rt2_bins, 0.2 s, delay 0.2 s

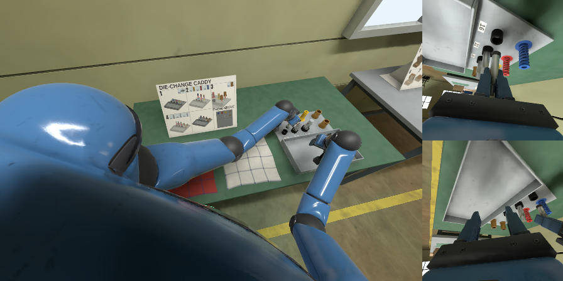R 678 -188 134, 50 0 -86, -2 100 -1, 56. L 783 -38 114, 58 -33 -74, 49 87 0, 15. Base. Camera 88 38 760, 45 30 -84, 55 -83 0

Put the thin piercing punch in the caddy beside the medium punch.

0 128 128 128 128 128 128 104 128 127 123 128 128 128 254 128 128 128
